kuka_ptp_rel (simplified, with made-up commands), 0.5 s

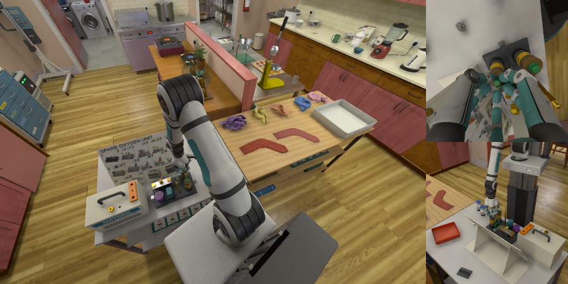R joints 3 43 116 -1 21 -91, 512 -24 160, 0 0 -100, 2 100 0, 26, tips 0 -21 147, 20 -7 146, 12 17 146, -12 17 146, -20 -6 146. Torso joints 896. Base. Camera 3 139 1018, 50 -40 -77, -62 -79 0

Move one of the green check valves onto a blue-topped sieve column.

PTP_REL {A1 0.07, A2 1.32, A3 -0.50, A4 -0.02, A5 -0.83, A6 -0.04}
